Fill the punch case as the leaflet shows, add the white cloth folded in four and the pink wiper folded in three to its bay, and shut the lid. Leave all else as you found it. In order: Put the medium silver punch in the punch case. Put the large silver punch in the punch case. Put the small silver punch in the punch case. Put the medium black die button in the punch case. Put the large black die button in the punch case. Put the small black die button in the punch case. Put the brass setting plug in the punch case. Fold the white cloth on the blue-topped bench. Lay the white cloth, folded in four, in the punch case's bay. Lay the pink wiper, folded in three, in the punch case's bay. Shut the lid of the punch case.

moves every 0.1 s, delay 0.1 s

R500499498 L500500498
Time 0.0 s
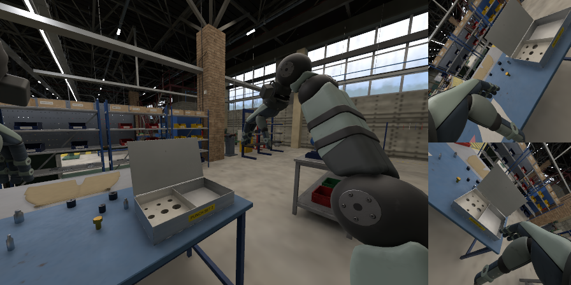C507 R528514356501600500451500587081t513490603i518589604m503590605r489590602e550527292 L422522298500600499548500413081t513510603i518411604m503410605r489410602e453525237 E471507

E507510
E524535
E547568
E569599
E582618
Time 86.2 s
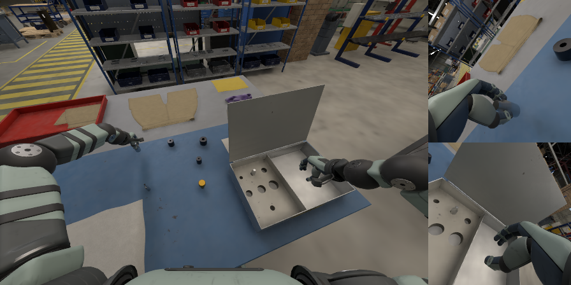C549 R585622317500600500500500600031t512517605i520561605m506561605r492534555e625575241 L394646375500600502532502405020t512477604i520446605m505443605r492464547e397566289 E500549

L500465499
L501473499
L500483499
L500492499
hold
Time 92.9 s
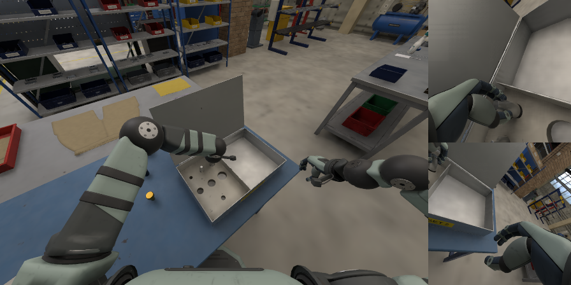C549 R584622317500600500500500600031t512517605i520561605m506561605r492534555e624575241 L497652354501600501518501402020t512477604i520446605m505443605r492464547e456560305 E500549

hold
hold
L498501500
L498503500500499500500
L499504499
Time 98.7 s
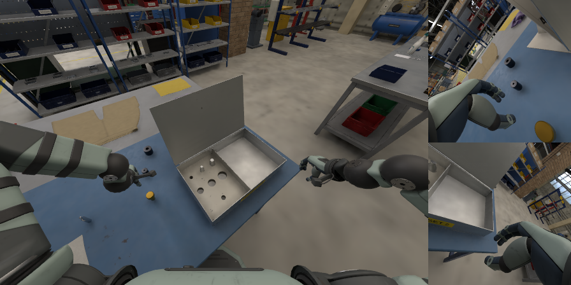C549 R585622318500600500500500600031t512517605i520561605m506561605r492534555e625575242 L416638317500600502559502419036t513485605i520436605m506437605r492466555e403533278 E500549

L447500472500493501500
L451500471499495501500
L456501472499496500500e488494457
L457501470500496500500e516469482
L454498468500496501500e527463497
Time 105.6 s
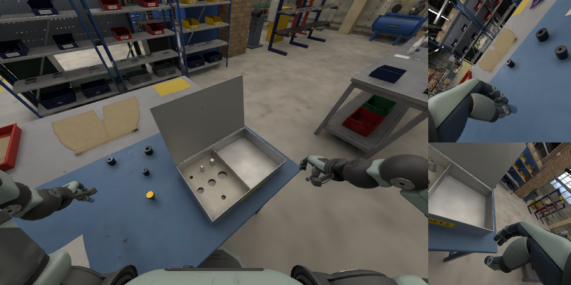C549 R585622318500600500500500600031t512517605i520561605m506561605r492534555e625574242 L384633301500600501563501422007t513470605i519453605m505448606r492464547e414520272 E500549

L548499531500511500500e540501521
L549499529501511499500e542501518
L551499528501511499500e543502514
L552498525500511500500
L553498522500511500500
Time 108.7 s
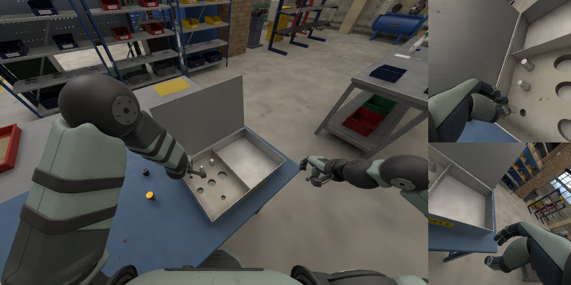C549 R584622318500600500500500600031t512517605i520561605m506561605r492534555e624575242 L470645333500600500504500400006t513470605i520453605m505448606r492464547e457532292 E500549

L500516497502500504500e510518510
L500518497502500503500e504520512
L499514498e499516510
L498507498e498509506
Le499504502
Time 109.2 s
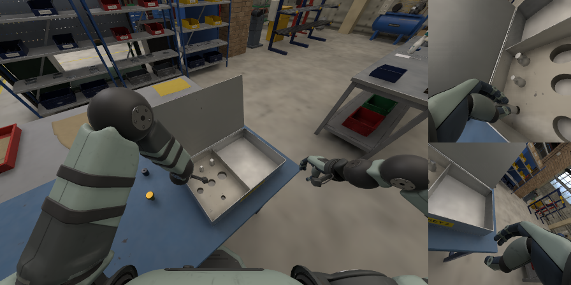C549 R584622317500600500500500600031t512517605i520561605m506561605r492534555e624574242 L470652333496600502504502400006t513470605i520453605m505448606r492464547e459538296 E500549

L499499499
hold
L500499499
hold
L499501499
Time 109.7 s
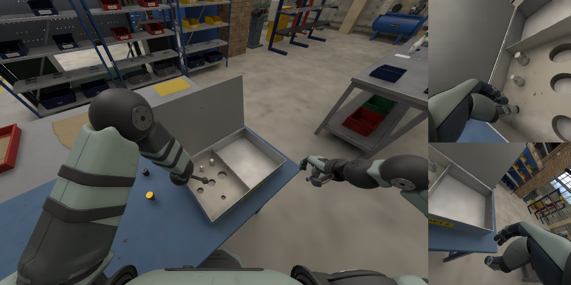C549 R584622318500600500500500600031t512517605i520561605m506561605r492534555e624575242 L470652333496600502504503400006t513470605i520453605m505448606r492464547e459539297 E500549

L499503499501500501500
L499504499
L500505499
L499505499
L499505499
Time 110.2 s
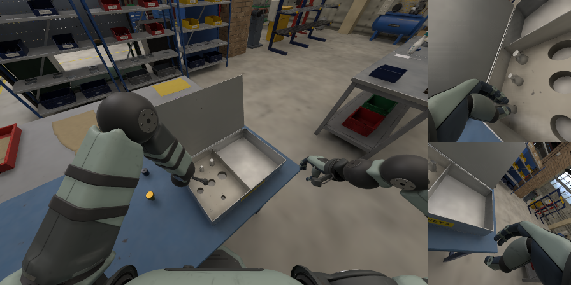C549 R584622317500600500500500600031t512517605i520561605m506561605r492534555e624574242 L470655333495600503504503400006t513470605i520453605m505448606r492464547e460541298 E500549

L499505499
L499506499e497507505
L499506499e494508506
L499505499e493508505
L499505499e493508505
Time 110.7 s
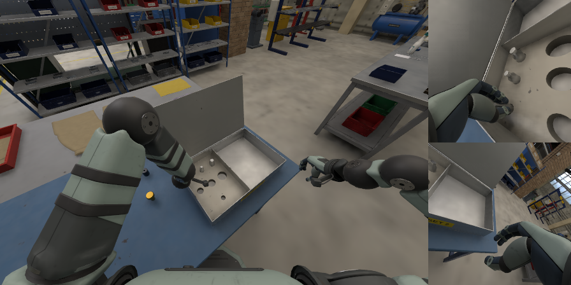C549 R584623317500600500500500600031t512517605i520561605m506561605r492534555e624575242 L470658333495600503504503400006t513470605i520453605m505448606r492464547e459545300 E500549

L498504499e494506504
Le497504502
L499499499m500510496
hold
hold
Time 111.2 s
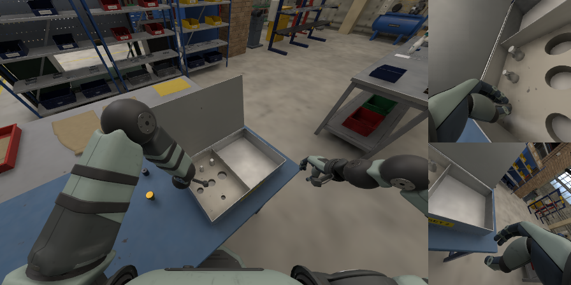C549 R584622318500600500500500600031t512517605i520561605m506561605r492534555e624574242 L470659333495600503504503400006t513470605i520453605m505448606r492464547e457546301 E500549

hold
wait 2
Li499502500m500509496
L499500498t499494498i500501500m500505498
Lt500501500i500500499m499500500
Li500500499m500499500
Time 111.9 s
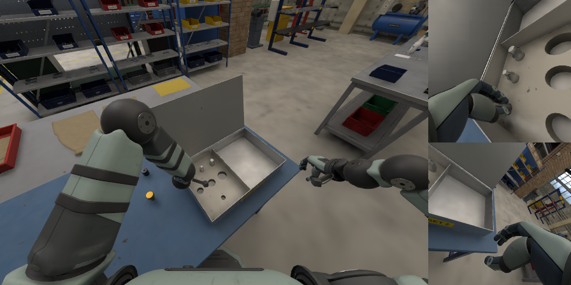C549 R584622318500600500500500600031t512517605i520561605m506561605r492534555e624574242 L470659333495600503504504400007t513470605i520453605m505447606r492464547e457546301 E500549

Lt500501500i500499500
Li500499500m500499500
Lt500502500i500498500m500499500
Lt500506500i500494500m500495499r500500501
Lt500508500i500489500m500492499r500501504
Lm500495499r500502505
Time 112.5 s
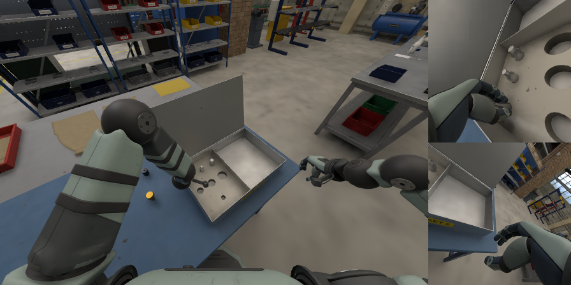C549 R584622317500600500500500600031t512517605i520561605m506561605r492534555e624574242 L470659333495600503504503400014t513473605i520450605m505444606r492464547e457546301 E500549

Li500495501m500499500r500502506
Lm500502500
Lm500503500r500500503
Lr500500502
hold
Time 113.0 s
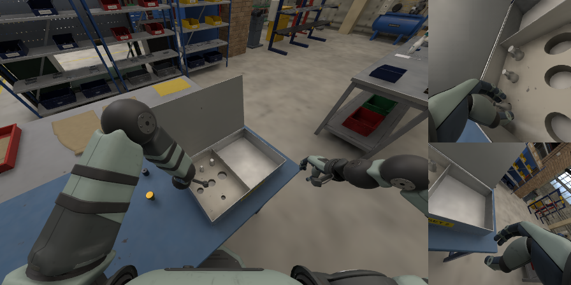C549 R584622318500600500500500600031t512517605i520561605m506561605r492534555e624574242 L470659333495600503504503400025t513480605i520441606m505442605r492466555e457546301 E500549

hold
L499485500499500499500t500501499i500499499m500499500
L498469500499500498500t500505499i500496499m500495500
L496457499499500496500t500508500i500492500m500492500
L491455497498499496500t500510500i500490500m500489500
L474467493498497497500t500511500i500489500m500489500
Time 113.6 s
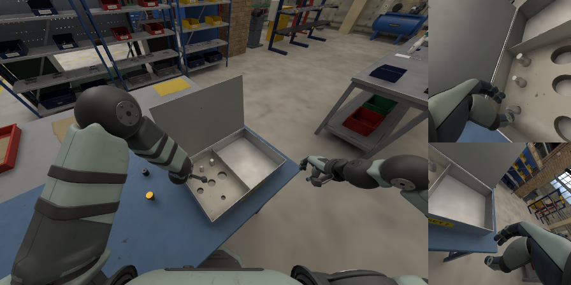C549 R584622317500600500500500600031t512517605i520561605m506561605r492534555e624575241 L469648333498600502504502400033t513483604i520438605m505438605r492466555e452536296 E500549

L457483488499494499500t500509500i500491500m500491500
L446494491500493500500m500495500
L442498497500493500500
L441500504500494500500
L442500509500494500500
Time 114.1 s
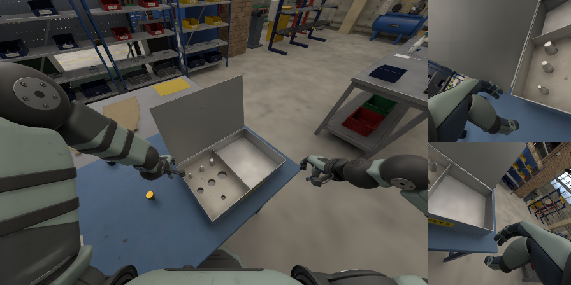C549 R584622318500600500500500600031t512517605i520561605m506561605r492534555e625574242 L448639330501600501513500401056t513495605i520426605m505426605r492466555e432527288 E500549

L443500513500495500500
L444500516500495501500
L445500518500494501500
L446499519500494500500e473511492
L446500518500494500500e475512493
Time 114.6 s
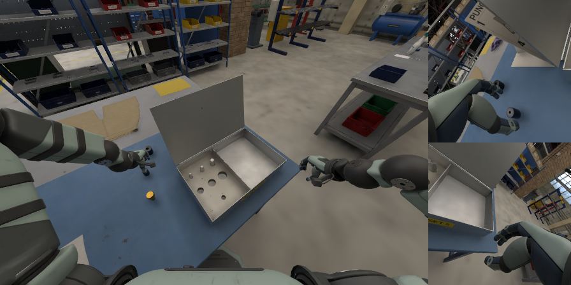C549 R585622318500600500500500600031t512517605i520561605m506561605r492534555e625575242 L419639338501600501524501403057t513495605i520426605m505426605r492466555e411530282 E500549

L445500516500493500500
L445500515500493500500
L446499514500493500500
L446499515501493500500
L446499516501492500500
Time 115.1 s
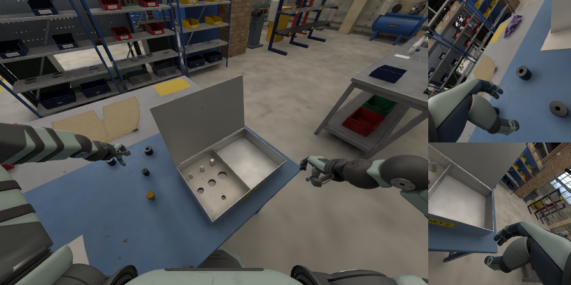C549 R585622318500600500500500600031t512517605i520561605m506561605r492534555e625575242 L390639348501600500535500406057t513495605i520426605m505426605r492466555e401537279 E500549

L447499518500493500500
L449501519500494501500
L455512516501495501500
L464522513501497500500
L476525507
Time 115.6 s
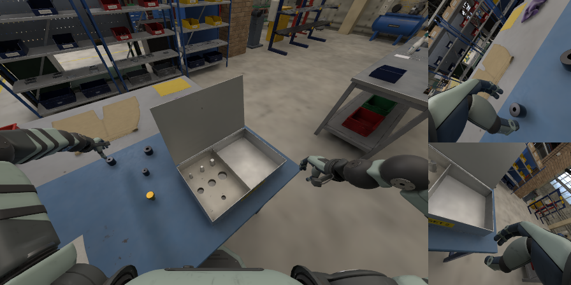C549 R585622318500600500500500600031t512517605i520561605m506561605r492534555e625575242 L363641358501600501546500411057t513495605i520426605m505426605r492466555e396550284 E500549

L487520503
L495511500
hold
hold
hold
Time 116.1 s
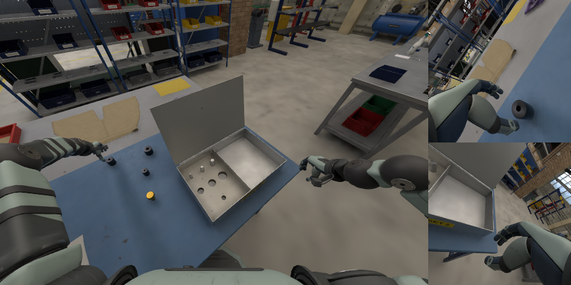C549 R585622317500600500500500600031t512517605i520561605m506561605r492534555e625575241 L356650360502600501547500412057t513495605i520426605m505426605r492466555e394562286 E500549

hold
hold
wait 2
L501499499
L502498500
hold
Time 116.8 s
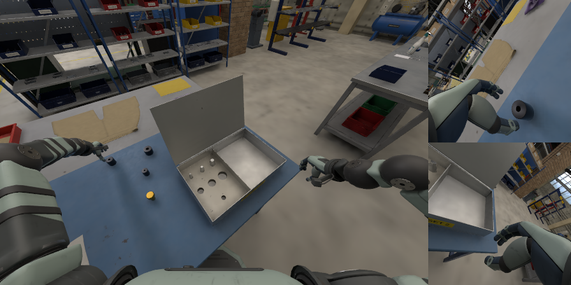C549 R585622317500600500500500600031t512517605i520561605m506561605r492534555e625575242 L356650360502600501547500412057t513495605i520426605m505426605r492466555e394562287 E500549

L501499499
hold
hold
L503511499t500498500i499502500m500502500
L506523499501500501500i499501500m500501500
L505526499t500493500i499503500m500503500r500500499
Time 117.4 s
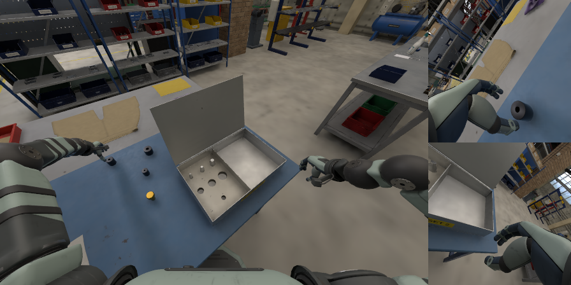C549 R585622318500600500500500600031t512517605i520561605m506561605r492534555e625575242 L357652361502600501547500412056t513495605i520426605m505426605r492466555e395563287 E500549

L503521499t500499500i500501500m500501500r500500501
L501511499t500499500m500501500r500500501
Lt500495500i500504500m500504500r500500499
Lt500499500i500501500m500501500r500500499
Lt500495500i500503500m500502500
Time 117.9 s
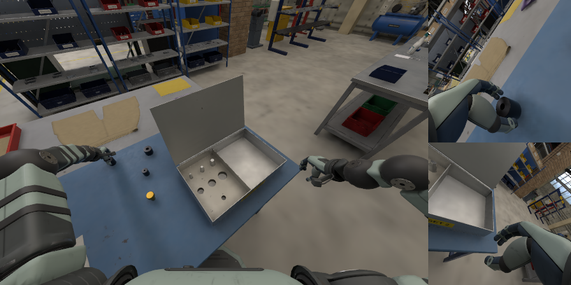C549 R585622317500600500500500600031t512517605i520561605m506561605r492534555e625575241 L358661361501600502547501412050t513491605i520428605m505429605r492466556e396569289 E500549

Lt500502500i501500500m500499500r500500501
hold
Lt500503500i500499500
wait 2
L500501499t500496500i500504500m500504500
L500502499t500495500i500505500m500505500
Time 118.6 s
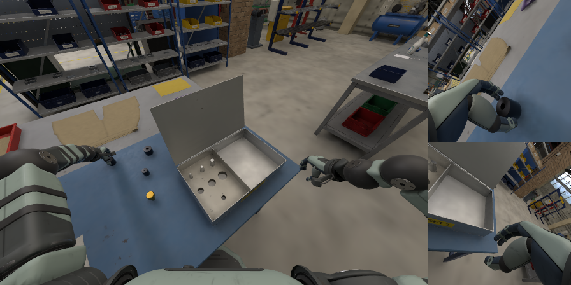C549 R585622317500600500500500600031t512517605i520561605m506561605r492534555e625575242 L358661361501600502547501412049t513491605i520430605m505430605r492466556e395569289 E500549

L500502500t500495500i500505500m500505500
Lt500496500i500505500m500505500
Lt500496500i500505500m500505500
Lt500496500i500505500m500505500
Lt500501500i500505500m500505500
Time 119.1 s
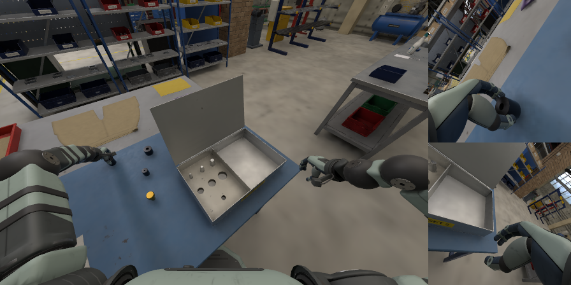C549 R585622317500600500500500600031t512517605i520561605m506561605r492534555e625575242 L358662361501600502547501412035t513485605i520438605m505438605r492466556e396571289 E500549

Li500505500m500501500
Lt500494499i500502499m500502499
Lt501484497i499504499m500505498r500500498
Lt502478495i499506498m500508497
Lt501484497i499506499m500507498r500500497
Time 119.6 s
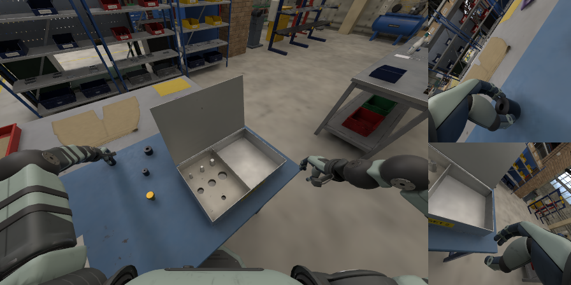C549 R585622317500600500500500600031t512517605i520561605m506561605r492534555e625575242 L358662361501600502547501412032t513484604i520440605m505439605r492466555e396571289 E500549

Lt501485497i499507499m500508498
Lr500500498
Lr500500498
hold
Lr500500498
L500496498
L500485498r500500498
L500471499500499500500t501483496i499508498m500509497r500499498
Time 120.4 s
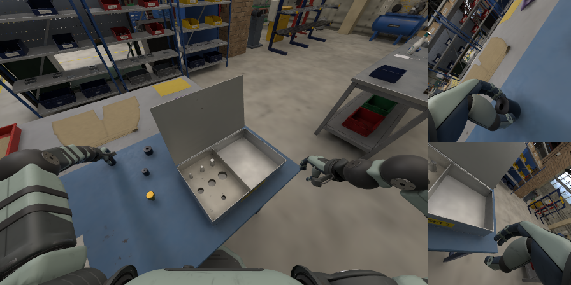C549 R585622317500600500500500600031t512517605i520561605m506561605r492534555e625575242 L358662361501600502547501412031t513484604i520440605m505439605r492466550e396570289 E500549

R501499498 L500459499t501481496i499509498m500510497
L501454498t501479495i499510498
L504453497499500500500t502478494i499510497m500511496r500499499
L510457495499501500500
L525470489500504500500r500499499
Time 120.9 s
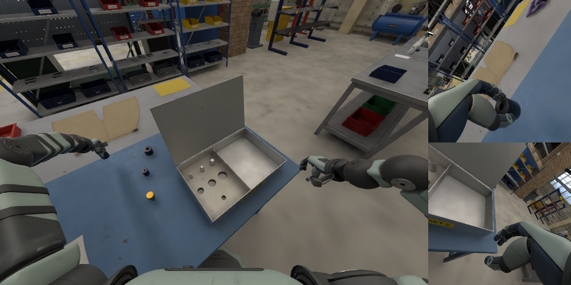C549 R585622317500600500500500600031t512517605i520561605m506561605r492534555e625575241 L358642360501600501548501412030t512483604i520441605m505439605r492465548e396555285 E500549

L540484482500507500500
L548493478499508500500e504473486
L551496478500508500500e505477488
L552498479500508500500
L552498480500508500500
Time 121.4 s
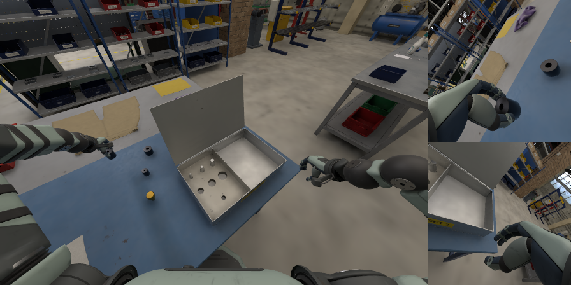C549 R585622317500600500500500600031t512517605i520561605m506561605r492534555e625575242 L378634351501600501537501407030t513483604i520441605m506439605r492464547e398538277 E500549

L552498481500508499500
L552498482499509499500
L552498483499509500500
L553497483500509500500
L554497484500509500500
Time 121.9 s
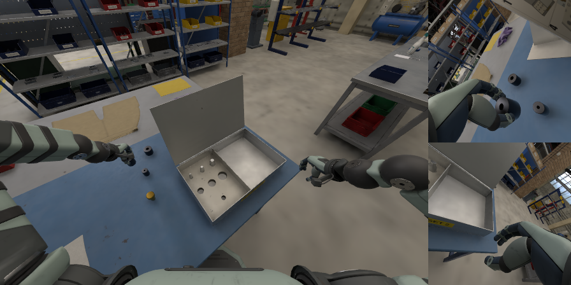C549 R585622318500600500500500600031t512517605i520561605m506561605r492534555e625575242 L406634341501600501522500402030t513483604i520441605m506439605r492464547e405529276 E500549

L553498485500509500500
L553498485500509499500e522494509
L554498486500509499500e525495510
L554497488500509500500e531495511
L554497489500509500500e536495511
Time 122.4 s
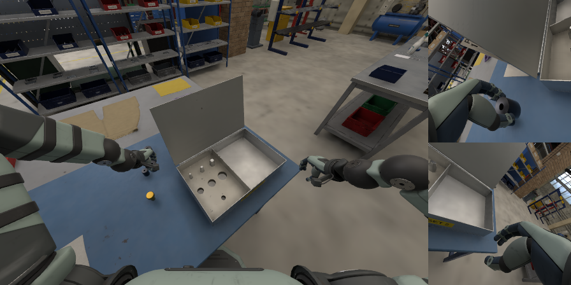C549 R585623318500600500500500600031t512517605i520561605m506561605r492534555e625575242 L435633333501600501506501400030t513483604i520441605m506439605r492464547e417524280 E500549

L555497490500509499500
L555498490500509499500
L555498492500508500500
L555497493500508500500
L555497495500508499500
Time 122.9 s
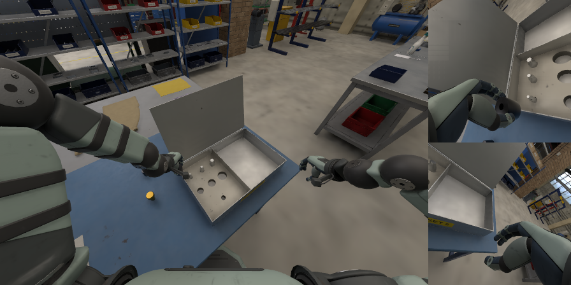C549 R585623318500600500500500600031t512517605i520561605m506561605r492534555e625575242 L464633328500600500489500401030t513483604i520441605m506439605r492464547e438522285 E500549

L554498496500507499500
L551501497500507499500
L545506498501507500500
L531516499
L516524499500502500500e514524517
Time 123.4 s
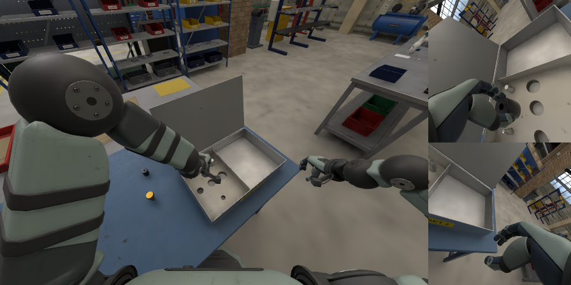C549 R584623318500600500500500600031t512517605i520561605m506561605r492534555e624574242 L491634327500600500476500403030t513483604i520441605m506439605r492464547e459524286 E500549

L505525498e500526521
L499520499e498521517
L497511499e501512508
Le502504502
hold
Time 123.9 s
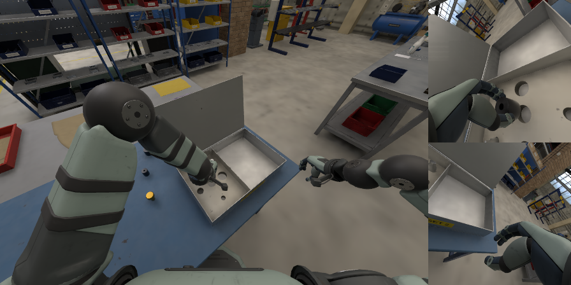C549 R584623317500600500500500600031t512517605i520561605m506561605r492534555e625574241 L496646326500600500474500403030t513483604i520441605m506439605r492464547e463535293 E500549

hold
hold
hold
hold
hold
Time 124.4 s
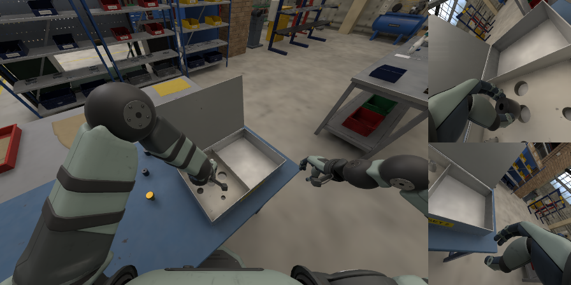C549 R584623318500600500500500600031t512517605i520561605m506561605r492534555e624574242 L495646327500600500474500403030t513483604i520441605m506439605r492464547e462535293 E500549

hold
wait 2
L498499498
hold
L498498499
hold
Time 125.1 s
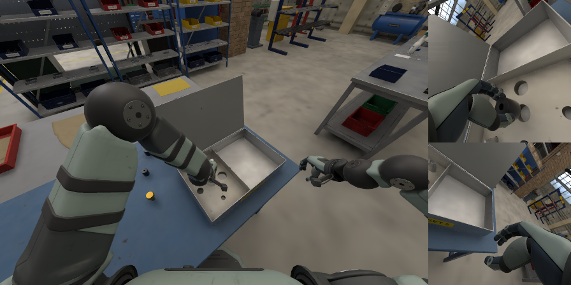C549 R584623318500600500500500600031t512517605i520561605m506561605r492534555e624575242 L495646326500600500474500403030t513483604i520441605m506439605r492464547e462535293 E500549

hold
hold
L499499499e489507507
L499499498500499500500e479512513
L498499498e476515514
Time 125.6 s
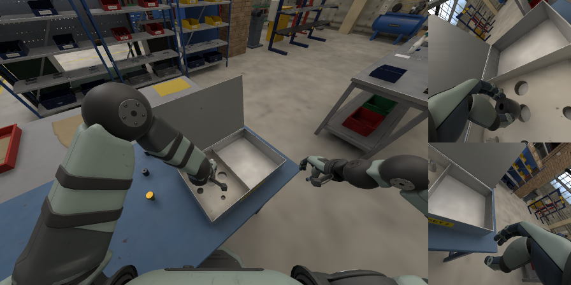C549 R584623318500600500500500600031t512517605i520561605m506561605r492534555e624575242 L495646327500600500474500403030t513483604i520441605m506439605r492464547e460536294 E500549

L498500499e478516513
L499505497504500503500e498516509
L501511495508500506500t503479495m499512496
L503514494510500508500e535520502
L503514494511500508500e532526503
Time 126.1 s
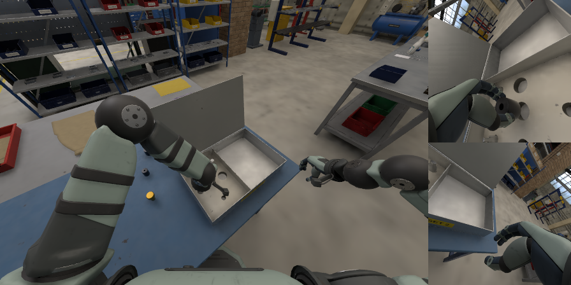C549 R585623317500600500500500600031t512517605i520561605m506561605r492534555e625575241 L496649326494600507475506403030t513483605i520441605m505440605r492464547e457544299 E500549

L502513495509500506500e525527503
L501510496506500504500e517522502
L499506498504500502500e508515502
L499503498t500478494i499509498e500510503
L500500497500500500500e495507504
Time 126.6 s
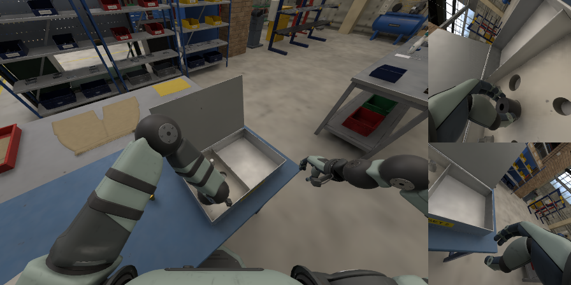C549 R584623317500600500500500600031t512517605i520561605m506561605r492534555e624574242 L496655325486597519474515405030t514484605i520441605m505440605r492464547e468555301 E500549

L501499496499500500500e493506504
L500501497497500498500
L498502500494500496500
L495503502491500494500e470494506
L494505503489500492500e467493505
